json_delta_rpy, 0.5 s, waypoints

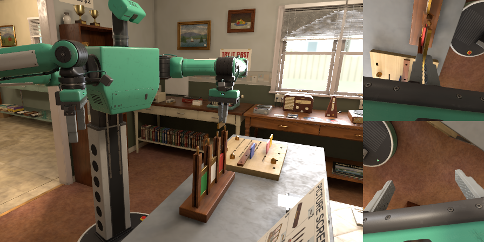R 436 -411 320, 0 0 -100, 82 -58 0, 110. L 564 120 282, 0 -1 -100, -96 -28 1, 5. Base. Camera 1106 -704 527, -66 71 -25, 73 68 1

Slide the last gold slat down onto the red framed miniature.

{"right": {"position": {"x": 0.2, "y": -0.3, "z": 0.0}}, "left": {"position": {"x": 1.1, "y": -0.3, "z": -68.5}, "rotation": {"roll": 0.3, "pitch": -0.4, "yaw": 0.0}, "grip": 0.00}}
